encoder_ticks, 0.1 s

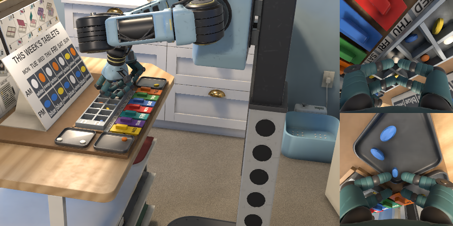R joints 59 54 -81 105 -96 80 -4, 388 -189 798, -22 17 -96, -60 -80 0, 15, tips 19 -16 109, 19 16 109, -19 16 109, -19 -16 109. L joints 81 11 -107 98 -109 66 137, 402 -53 807, 13 -12 -98, 70 71 0, 5, tips 19 10 110, 19 -12 110, -19 -7 108, -19 8 108. Torso joints 681. Base. Camera -84 1421 1492, 17 -88 -43, -98 -21 3
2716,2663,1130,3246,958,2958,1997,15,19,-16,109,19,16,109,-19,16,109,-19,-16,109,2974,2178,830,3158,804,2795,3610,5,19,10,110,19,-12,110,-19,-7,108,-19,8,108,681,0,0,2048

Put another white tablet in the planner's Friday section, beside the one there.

2716,2666,1130,3248,958,2957,1997,6,19,-11,109,19,11,109,-19,11,109,-19,-11,109,2974,2177,831,3156,806,2795,3609,0,19,8,109,19,-10,109,-19,-7,108,-19,7,108,681,0,0,2048
